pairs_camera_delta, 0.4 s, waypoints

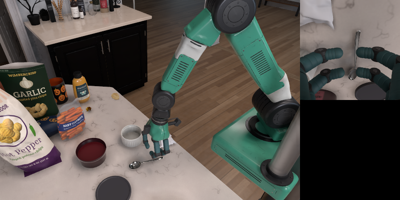R 13 192 841, -12 82 56, 43 55 -72, 18, tips 18 -17 130, 18 17 131, -18 17 130, -18 -17 130. Camera 710, 0 -79 -61

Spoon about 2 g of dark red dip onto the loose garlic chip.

position x=+6 y=+44 z=+19 rotation rx=+0.1 ry=+3.2 rz=+2.4 grip=+4 thumb thumb_x=+0 thumb_y=-2 thumb_z=+0 index index_x=+0 index_y=+2 index_z=+0 middle middle_x=+0 middle_y=+2 middle_z=+0 ring ring_x=+0 ring_y=-2 ring_z=+0
